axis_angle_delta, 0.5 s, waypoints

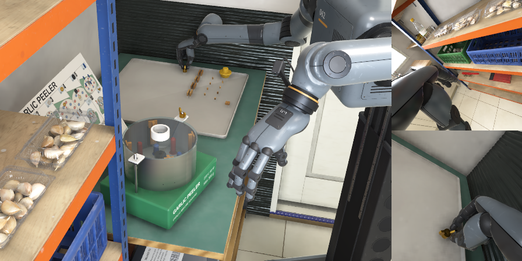R 372 -753 27, 0 0 -100, 69 -72 0, 0, tips 15 39 123, 24 55 125, 6 45 63, -14 42 57. L 427 431 384, -1 -1 -100, -87 -50 1, 96, tips 17 13 122, 29 -106 123, 6 -107 125, -18 -107 121. Base. Camera 690 1153 958, -16 -83 -54, -98 17 3

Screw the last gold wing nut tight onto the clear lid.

right position: 0.0 0.0 0.0; gripper: 0.6; thumb: 0.2 -0.8 0.0; index: 0.1 0.6 0.0; middle: 0.0 0.0 0.6; ring: 0.0 -0.1 0.5
left position: 0.0 0.0 0.0; rotation: -0.11 0.24 -0.96 0.1
base: 0.0 0.0 0.0
